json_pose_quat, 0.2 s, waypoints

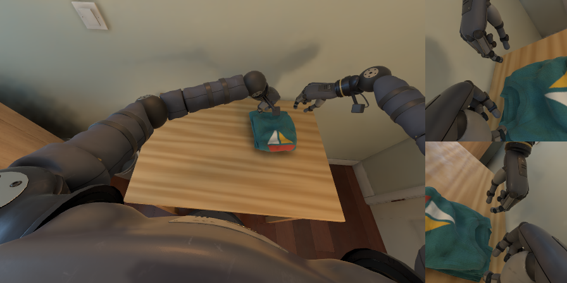R 629 -248 924, 13 7 -99, 13 99 9, 14, tips 15 26 125, 15 67 126, 6 44 74, -10 40 66, -21 39 60. L 599 -99 912, 12 5 -99, -67 74 -5, 5, tips 15 -32 122, 16 -61 123, 6 -44 73, -10 -41 65, -21 -39 59. Camera 115 14 1431, 48 11 -87, 22 -98 0
{"right": {"position": [0.629, -0.248, 0.924], "rotation": [0.061, 0.070, 0.995, 0.041], "gripper": 0.014, "thumb": [0.015, 0.026, 0.125], "index": [0.015, 0.067, 0.126], "middle": [0.006, 0.044, 0.074], "ring": [-0.010, 0.040, 0.066], "little": [-0.021, 0.039, 0.060]}, "left": {"position": [0.599, -0.099, 0.912], "rotation": [0.066, -0.363, 0.930, 0.000], "gripper": 0.005, "thumb": [0.015, -0.032, 0.122], "index": [0.016, -0.061, 0.123], "middle": [0.006, -0.044, 0.073], "ring": [-0.010, -0.041, 0.065], "little": [-0.021, -0.039, 0.059]}}

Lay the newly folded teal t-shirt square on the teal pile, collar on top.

{"right": {"position": [0.633, -0.248, 0.920], "rotation": [0.063, 0.065, 0.995, 0.033], "thumb": [0.015, 0.026, 0.124], "index": [0.015, 0.068, 0.126], "middle": [0.006, 0.043, 0.074], "ring": [-0.011, 0.040, 0.066]}, "left": {"position": [0.604, -0.101, 0.906], "rotation": [0.063, -0.353, 0.934, 0.013], "gripper": 0.013, "thumb": [0.015, -0.026, 0.124], "index": [0.015, -0.067, 0.125], "middle": [0.006, -0.043, 0.074], "ring": [-0.010, -0.040, 0.066], "little": [-0.021, -0.039, 0.060]}}
